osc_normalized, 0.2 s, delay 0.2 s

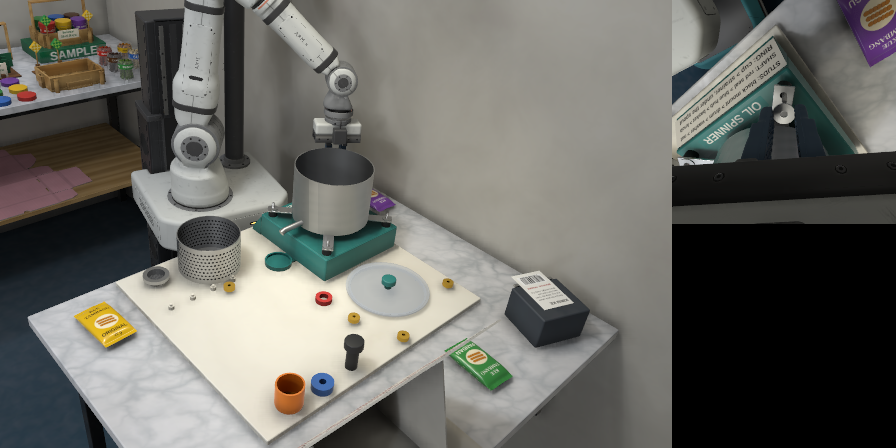R 240 282 142, 8 -4 -100, 34 94 -1, 20. Base. Camera 1401 -464 872, -70 46 -55, 50 86 9

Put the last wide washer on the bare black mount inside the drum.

[-0.002, -0.006, -0.047, 0.000, 0.000, 0.000, 0.72, 0.000, 0.000, 0.000]
